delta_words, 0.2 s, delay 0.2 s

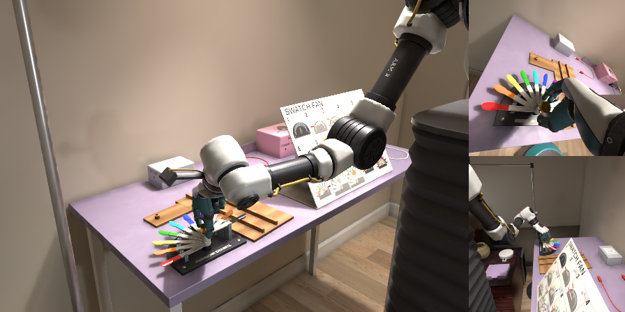R -70 441 751, 1 100 0, -33 1 95, 34, tips 15 22 125, 24 71 125, 6 72 125, -10 40 66, -22 39 60. Base. Camera 508, 0 34 94, 100 1 0

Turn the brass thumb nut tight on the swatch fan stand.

R right 2 up 1 away 1 ccw 23 open 1t500500500i500501500m500501500r500500499l500500500 B500500500
